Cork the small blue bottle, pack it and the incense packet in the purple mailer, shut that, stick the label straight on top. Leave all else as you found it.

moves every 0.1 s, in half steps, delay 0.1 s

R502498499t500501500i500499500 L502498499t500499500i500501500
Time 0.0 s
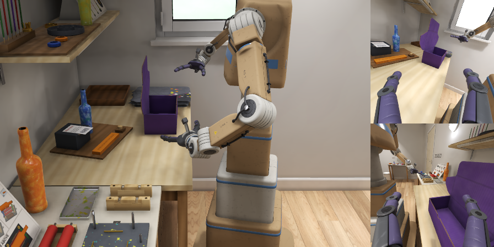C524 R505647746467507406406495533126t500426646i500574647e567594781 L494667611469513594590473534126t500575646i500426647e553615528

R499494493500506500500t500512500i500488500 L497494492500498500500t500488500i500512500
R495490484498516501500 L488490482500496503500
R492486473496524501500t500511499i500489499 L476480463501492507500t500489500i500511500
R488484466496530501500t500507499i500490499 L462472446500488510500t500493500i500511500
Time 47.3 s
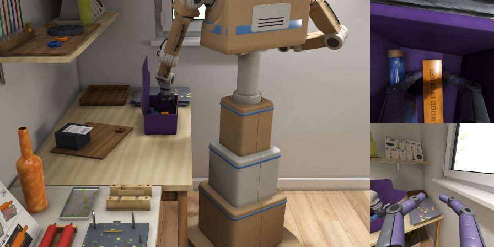C524 R575614790411498545545500590028t500477646i500522647e676598720 L472705748493594533598501519039t500528646i500473647e483607676

Lt500502500
Li500497500
hold
hold
L499482496507500499500t500502500i500497500
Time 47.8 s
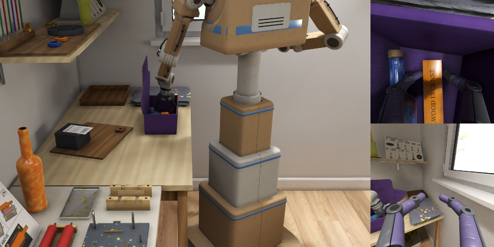C524 R575614790411498545545500590028t500477646i500522647e676598720 L472705748493594533598501519040t500529646i500473646e483607676

L498462497514500502500e479510445
L493436495524500504500t500502499
L495418494532500505500t500500499
L498408491536500507500t500499500
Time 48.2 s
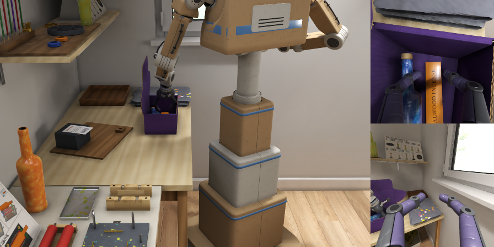C524 R575614790410497545545500590028t500477646i500522647e676598720 L471696748491589544598500519044t500531645i500470646e480609666

L504410489533498509500t500497501i500505500
L521422475522492515500t500497501
L540438463511486517500t500496500e515502442
L541460462502486516500t500495500i500505500
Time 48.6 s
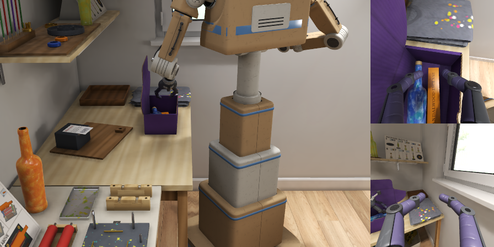C524 R575614790410497545545500590028t500477646i500522647e676598720 L474679744483578560597505522038t500528646i500474646e478610647

L533478468497488512500t500499500i500501500
R499498498 L519492482t500496499i500507499
Lt500499500i500501500
L500498497t500495499i500507498
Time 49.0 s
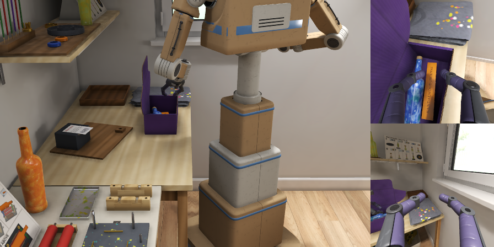C524 R575614790411497545545500590028t500477646i500522647e676599720 L480675739474577557595511529030t500524646i500478646e482611642

Lt500501500i500499500
Lt500496499i500506498
Lt500501501i500497501
B501499505
B503497515
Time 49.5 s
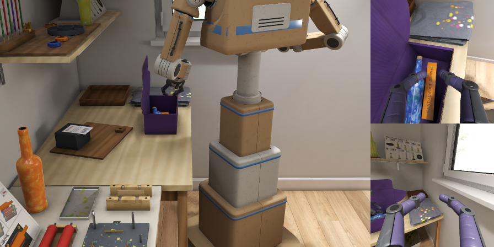C524 R575614790410497544545500590028t500477646i500522647e676599721 L480675739473577557595511529024t500522646i500481645e482611642

Li500498501 B504494528
B506492539
B508490548
B509488558
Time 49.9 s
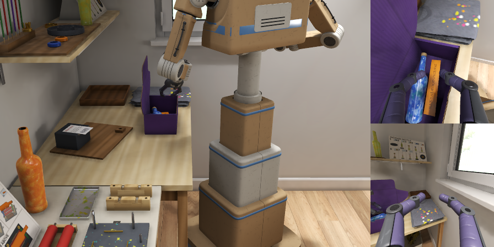C524 R566614793407497536536500593028t500477646i500522647e673599735 L476675734468577555592511537029t500523646i500478647e488611637

B510486566
B512485572
B513484576
B513484579
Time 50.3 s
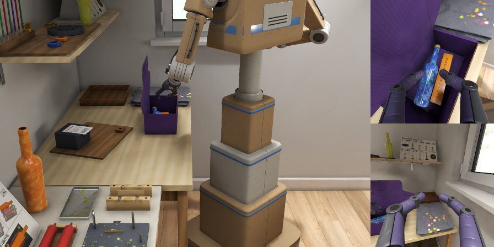C524 R547614797402497517517500598028t500477646i500522647e662599763 L470675721458577548583511554029t500523646i500478647e502611628

B514483582
B514484582
B513484580
B512485574
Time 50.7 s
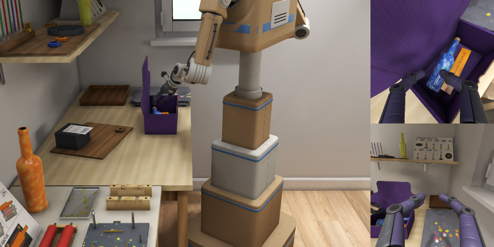C524 R523615797400497494494500600028t500477646i500522647e643599790 L466675705448577536568511573029t500523646i500478647e519611622

B511485570
B510487564
B509489555
L500498497 B508491544
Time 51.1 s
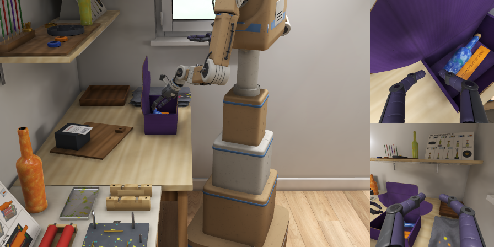C524 R505614793403497476476500597028t500477646i500522647e628599805 L466675693442577527554511583029t500523646i500478647e531611620

B506493535
B503495523
B501497512
hold
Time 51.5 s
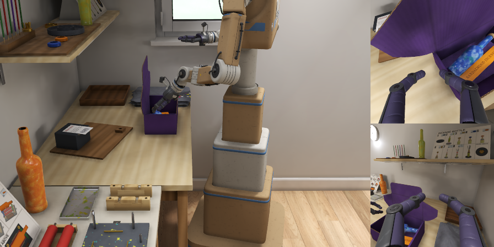C524 R495615789406498466466500594028t500477646i500522647e616599814 L467675685440577520545511589029t500523646i500478647e539611620

hold
hold
R493510501506496498500 L502490486498508504500
R486524501513492494500 L503482472497518510500
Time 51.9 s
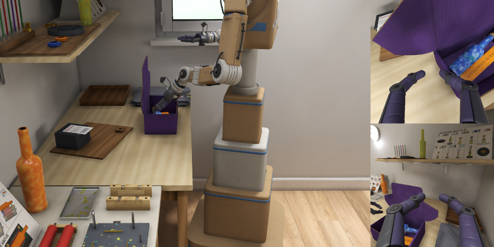C524 R495614789406497465465500594028t500477646i500522647e615599815 L467675685440577520544511589029t500523646i500478647e539611620

R477538503520488489500 L504478461497526512500
R471550502524484486500 L502472455497532515500
R467554506529482485500 L501470450495534517500
R467554506529482485500 L503470452495534517500
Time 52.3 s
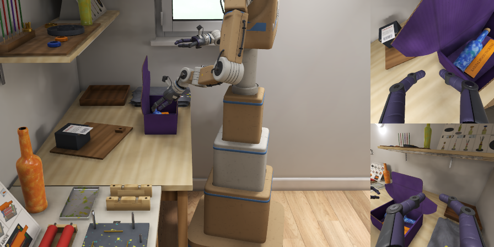C524 R489625790411511457455489589028t500477646i500522647e604598822 L467669676437572530560519578029t500523646i500478647e539603604

R468554508529482485500 L501470453497534515500
R469554507529482485500 L494470454497536515500
R469554507530484483500 L479472455497534515500
R467556506530482483500 L465474459496530514500
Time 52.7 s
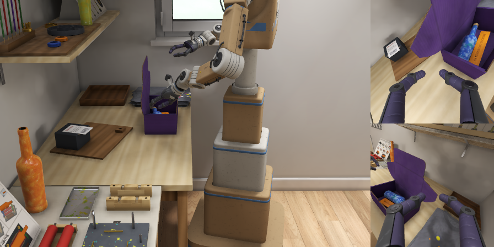C524 R483636791418527450444478580028t500477646i500522647e594597827 L467664668438567542573528563029t500523646i500478647e537595594

R467554506529482485500 L450482476497518510500
R464556506529482485500 L440490492
R461554506529484485500 L446496502
R455552505529484485500 L458496502500502500500
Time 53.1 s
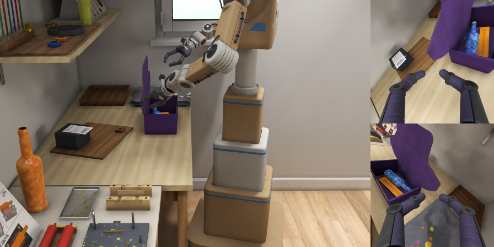C524 R474650793430548448431468565028t500477646i500522647e574596828 L455661663440563550579535551029t500523646i500478647e529590591

R446546502524486486500 L477496500
R439534500520488489500 L494496499500500500500
R433518497512492493500
R438504496
